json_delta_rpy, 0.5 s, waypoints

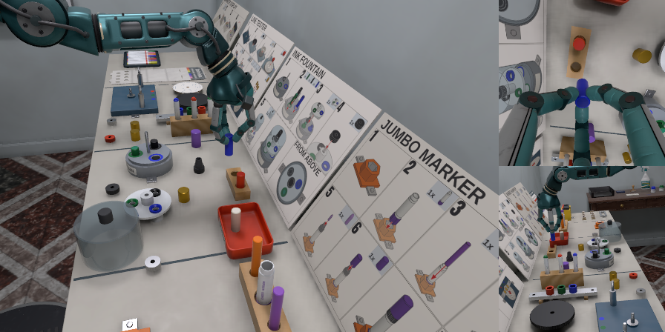R 664 -20 966, 0 0 -100, -91 43 0, 13, tips 0 -14 151, 13 8 151, -14 8 151. Camera 447 -706 1361, 31 78 -55, 94 -34 4

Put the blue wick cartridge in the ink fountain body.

{"arm": {"position": {"x": -154.7, "y": 88.2, "z": -5.1}, "rotation": {"roll": 0.1, "pitch": 0.2, "yaw": -21.7}, "grip": 0.00, "thumb": {"thumb_x": 0.0, "thumb_y": 18.8, "thumb_z": -10.5}, "index": {"index_x": -24.8, "index_y": -14.3, "index_z": -17.7}, "middle": {"middle_x": 24.7, "middle_y": -14.3, "middle_z": -16.6}}}
